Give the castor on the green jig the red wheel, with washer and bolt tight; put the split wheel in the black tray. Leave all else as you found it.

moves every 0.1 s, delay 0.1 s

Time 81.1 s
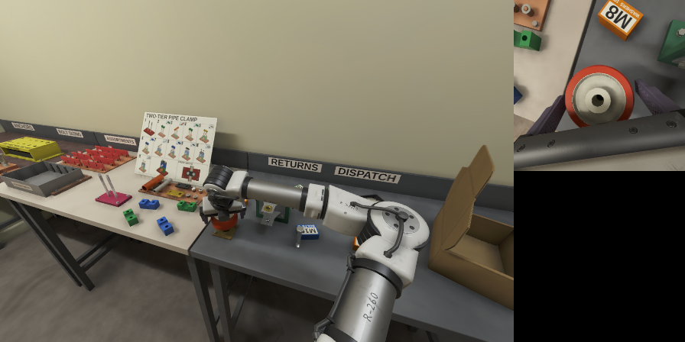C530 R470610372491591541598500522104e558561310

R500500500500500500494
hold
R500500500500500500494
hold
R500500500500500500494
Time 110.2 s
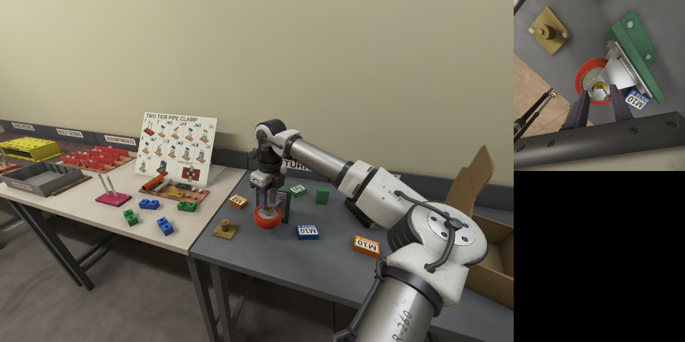C530 R506591367500600500560500580033e565553300

R500500501500442500500
R500499500500442500500e500501500
R500500500500442500500e499498500
R500500500500442500500
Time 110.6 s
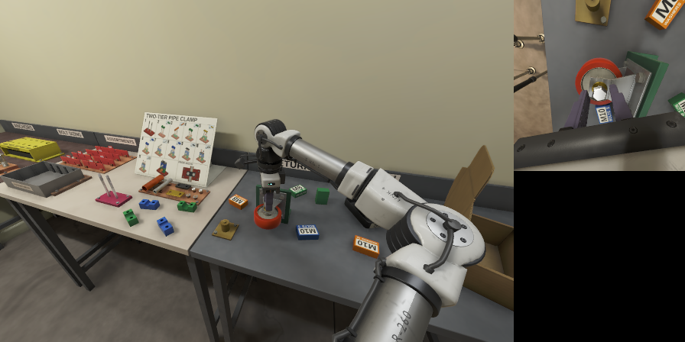C530 R506591367500600500484500599033e565553300

R500500499500442500500e500501501
R500500500500442500500e500500500
R500500500500442500500
R500500500499442500500e499497499
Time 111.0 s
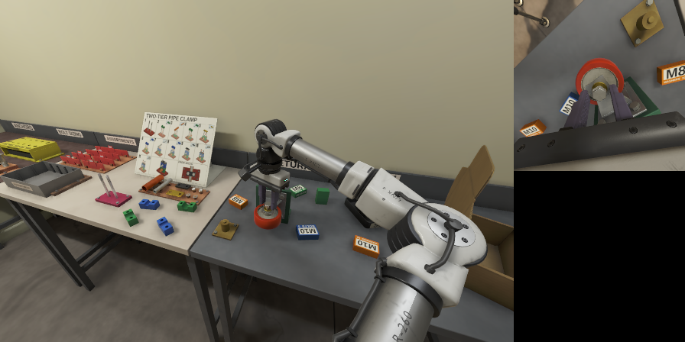C530 R506591367500600500418500557033e565553300

R500500500499445500500e499495499
R500499500500464500500
hold
hold
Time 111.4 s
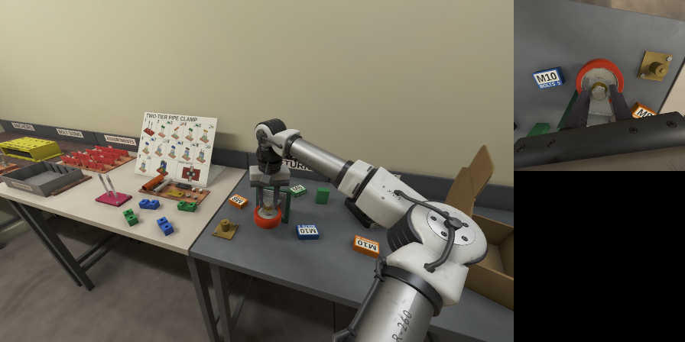C530 R506591367500600500400500491033e565553300

R501500500500500500467
hold
R500500500
hold
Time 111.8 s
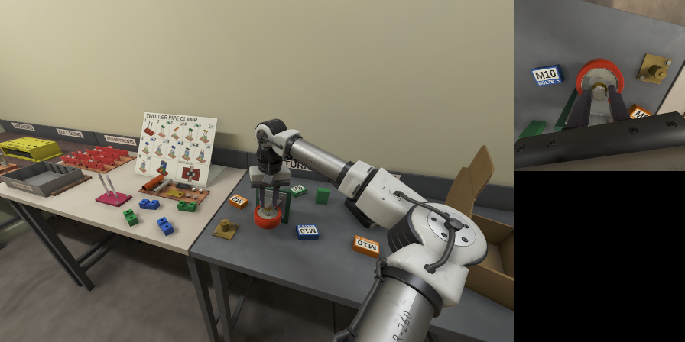C530 R507591367500600500401500488022e565553300

hold
hold
R500500500500504500500
R500500500500523500500
R500500500500543500500
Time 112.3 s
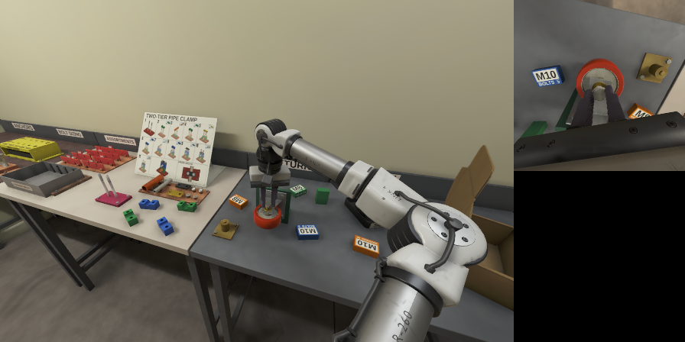C530 R507591367500600500400500493020e565553300

R500500500500556500500
R500500500500558500500
R500500500500559500500e496481493
R500500500500559500500
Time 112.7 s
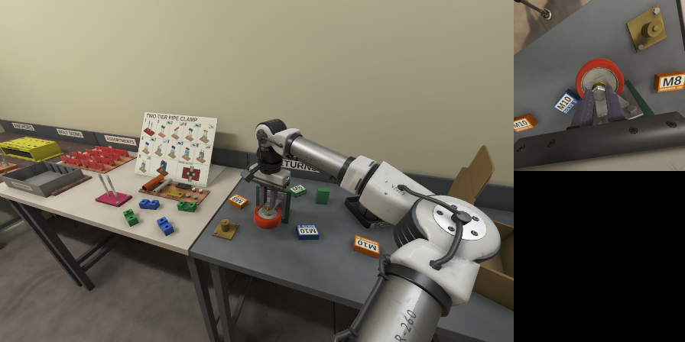C530 R506591367500600500422500563020e565548298

R500500500500559500500e498495499
R500500500500558500500
R500500500500558500500e501504502
R500500500500559499500
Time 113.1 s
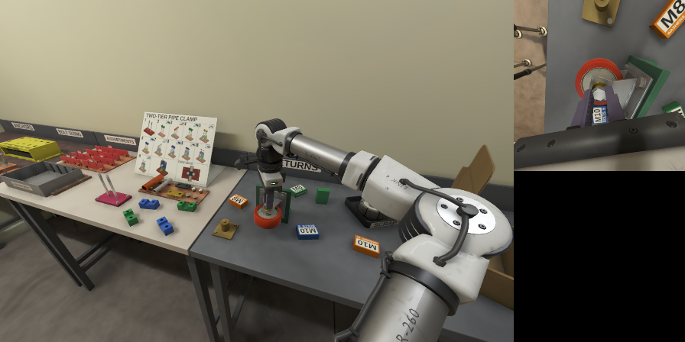C530 R506591367500600500492500600020e564544296

R500500500499559500500e500503502
R500500499500559500500e500502501
R500500499499558500500e500501500
R500500499499558500500e500501501
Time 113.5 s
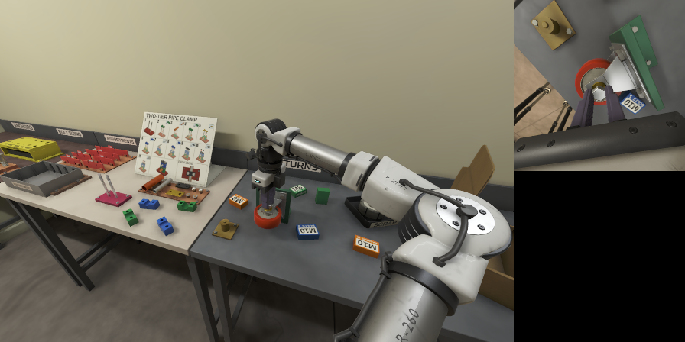C530 R506591367500600501567500574020e564544296

R500500499499559500500
R500500499499559500500e501503501
R500500499499559500500e500501501
R500500499499558500500e501505502
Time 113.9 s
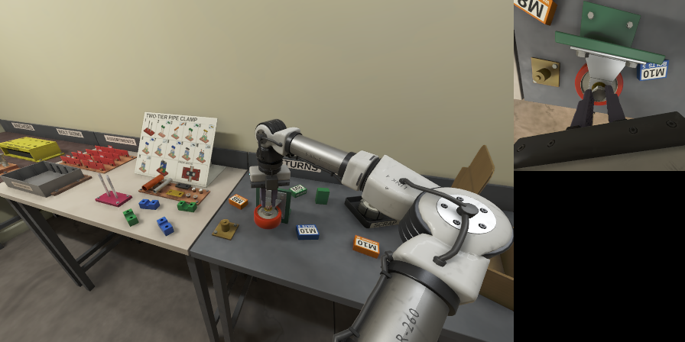C530 R507591367500600501600500502020e564543296

R500500499499559500500e500501501
R499500499499559500500e499499500
R499500499499559500500e500501501
R499500499500558500500
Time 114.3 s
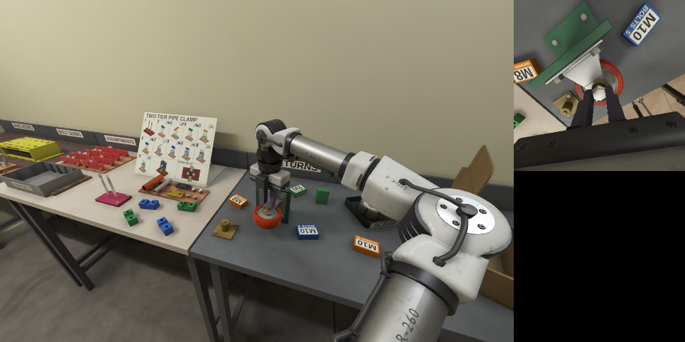C530 R507591367500600500570500429020e564544297

R499500499500558500500e501503501
R499500499499559500500e500501500
R499500499500559500500
R499500500500555500500
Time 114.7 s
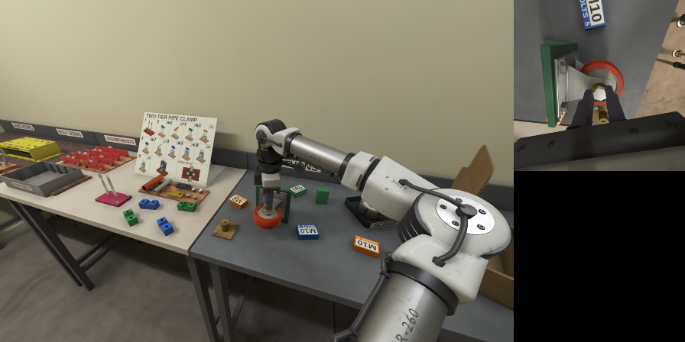C530 R507592367500600500496500400020e564544297

R499500500500536500500
R499500500500515500500
hold
hold
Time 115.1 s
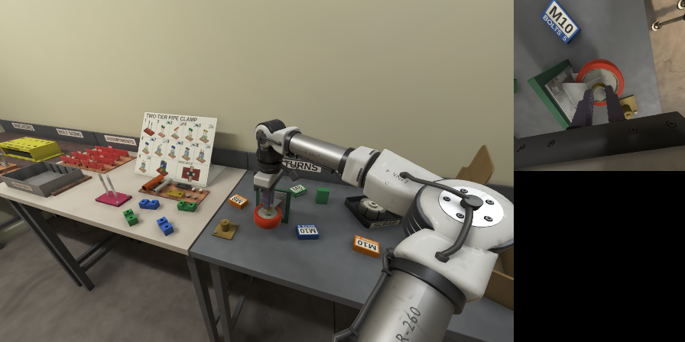C530 R507592367500600500455500410020e562539295

R499500500500499500513
hold
hold
hold
R500500500500496500500
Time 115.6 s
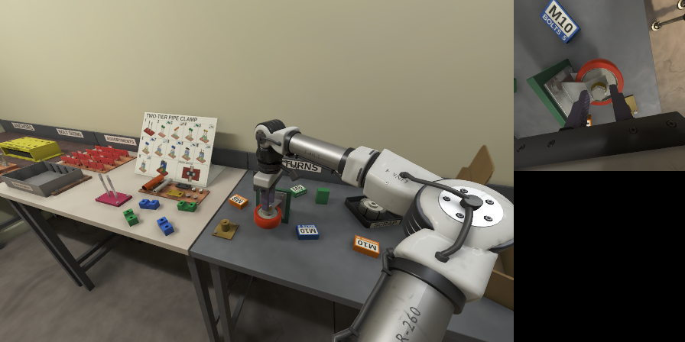C530 R506592367500600500456500410033e562539295

R500500500500478500500
R500500500500457501500
R500500500500445501500e506521507
R501501500500442500500
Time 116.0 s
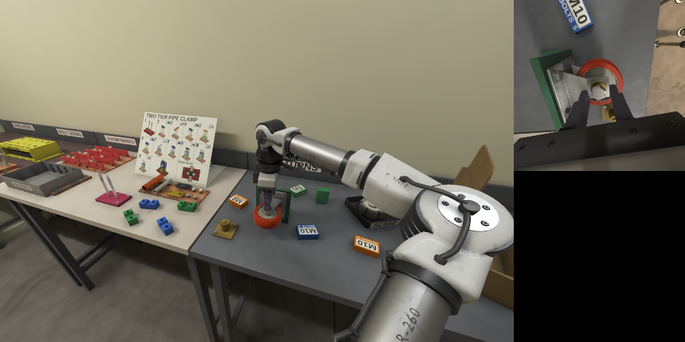C530 R506592367500600500493500400033e563542296

R500501500500442500500
R499500500500442500500
R500500500500442500500
R500500500500442500500
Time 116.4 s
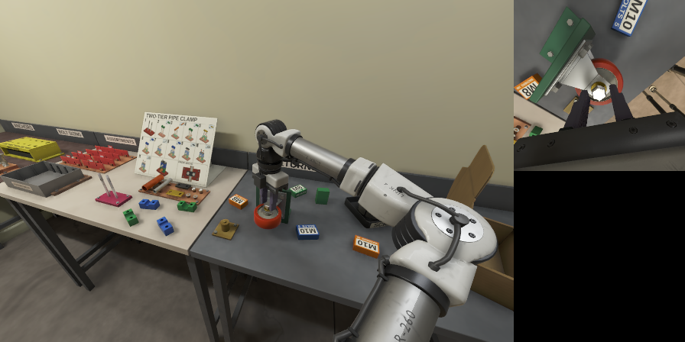C530 R506592367500600500567500426033e565549298

R500500500500442500500e500507503
R500500500500442500500e500502501
R500500500500442500500
R500500500500442500500e500500500
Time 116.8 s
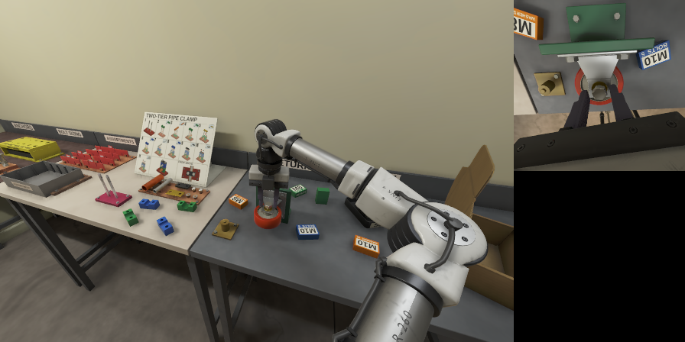C530 R506592367500600500600500497033e565553300

R500500501500442500500e500498499
R500500500500442500500
R500500500500442501500e500497499
R500501500500442501500
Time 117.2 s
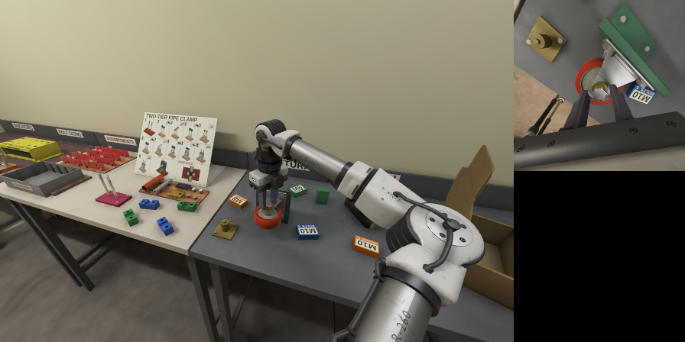C530 R506592367500600500571500570033e565553300

R501499500500442500500
R500500500500442500500e500498499
R500500501500442500500
R500500500500442500500e500503501
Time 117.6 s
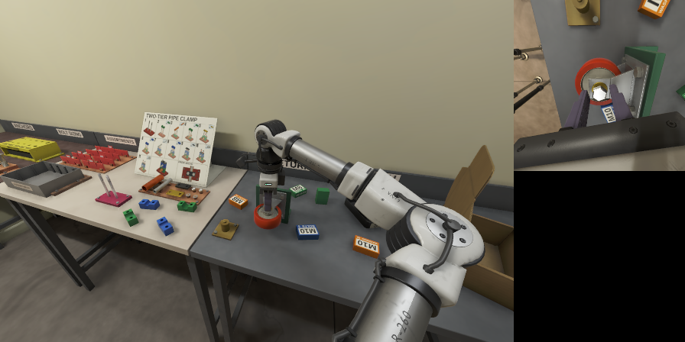C530 R506592367500600500499500600033e565554300

R500500500500442501500e500499499
R500500500500442500500
R500499500500442500500e500499500
R499500499500442500500e500497499
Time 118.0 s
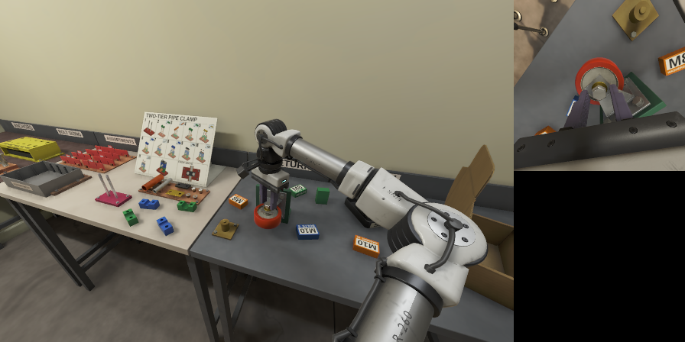C530 R506591367500600500427500569033e565553300

R500501500500442500500
R500500500500445500500
R500500500500464500500
R500500500500485500500
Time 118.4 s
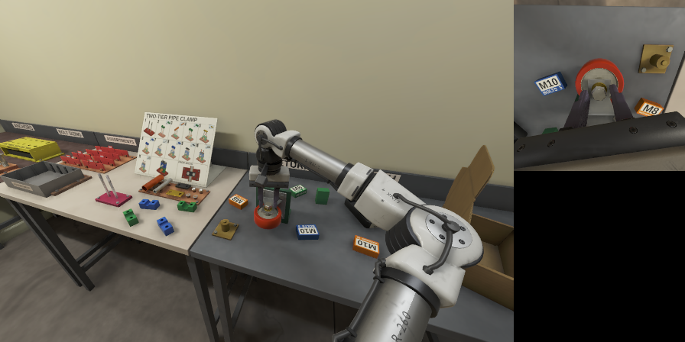C530 R506592367500600500400500499033e565555300

hold
R500500500500500500467
hold
hold
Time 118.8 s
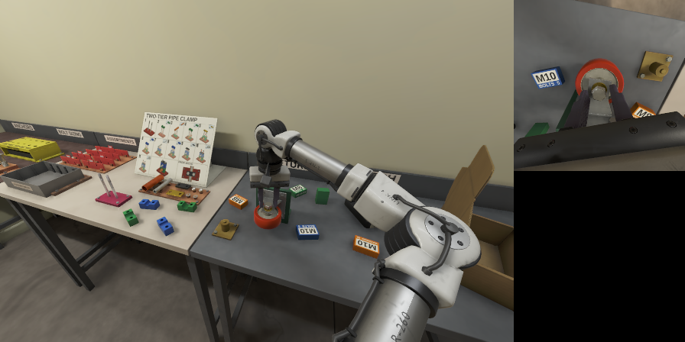C530 R506592367500600500400500493033e566556301

hold
hold
hold
R500500500500504500500
R500500500500522500500e499491497
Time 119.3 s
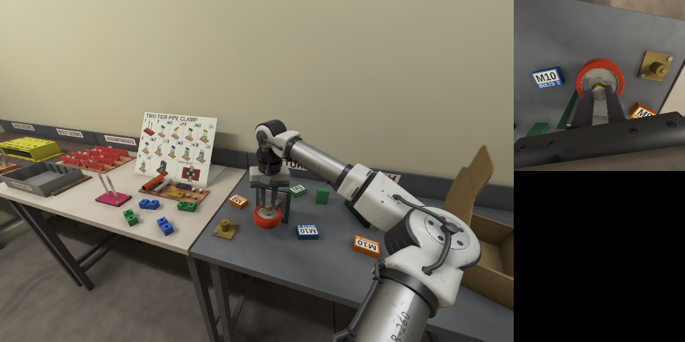C530 R507592367500600500400500494020e565556301

R500500500500543500500
R500500500500555500500
R500500500500558500500
R500500500500559500500
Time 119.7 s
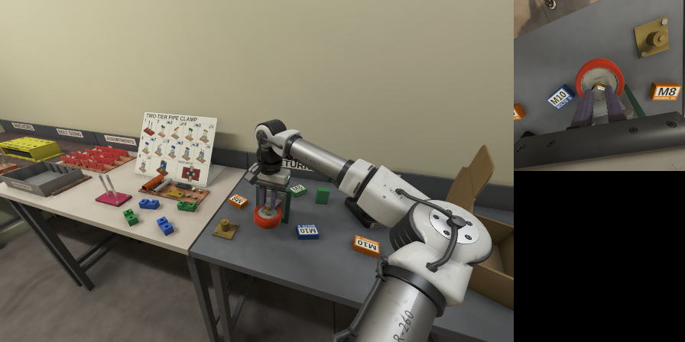C530 R507592367500600500413500550020e565551299

R500500500500559500500
R500500500500558500500
R500500500500558500500e499494498
R500500500500558500500
